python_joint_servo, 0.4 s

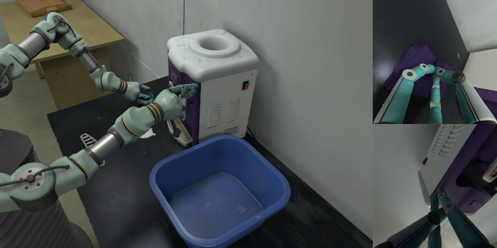R joints 79 -22 -77 45 21 -12 -36, 634 391 305, 54 84 -3, -84 54 0, 25, tips 0 34 130, 9 10 155, -12 6 155. L joints 26 98 -75 106 6 -43 -45, 367 693 23, 62 49 -61, 48 38 79, 0, tips 0 5 147, 11 -3 147, -6 -2 145. Torso joints 282. Camera 783 -359 833, -17 74 -66, 97 23 0
right.servo_j([1.376, -0.391, -1.337, 0.785, 0.375, -0.207, -0.622])
right.gripper.move(0.025)
right.move_thumb(0.000, 0.034, 0.130)
right.move_index(0.009, 0.010, 0.155)
right.move_middle(-0.012, 0.006, 0.155)
left.servo_j([0.456, 1.716, -1.316, 1.843, 0.099, -0.755, -0.777])
left.gripper.move(0.000)
left.move_thumb(0.000, 0.005, 0.147)
left.move_index(0.011, -0.003, 0.147)
left.move_middle(-0.006, -0.002, 0.145)
torso.move(0.282)

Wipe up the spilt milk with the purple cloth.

right.servo_j([1.386, -0.406, -1.351, 0.751, 0.384, -0.187, -0.624])
right.gripper.move(0.027)
right.move_index(0.014, 0.013, 0.156)
right.move_middle(-0.015, 0.008, 0.156)
left.servo_j([0.455, 1.712, -1.318, 1.837, 0.097, -0.749, -0.777])
left.gripper.move(0.037)
left.move_thumb(0.000, -0.023, 0.127)
left.move_index(-0.025, 0.015, 0.117)
left.move_middle(0.024, 0.013, 0.118)
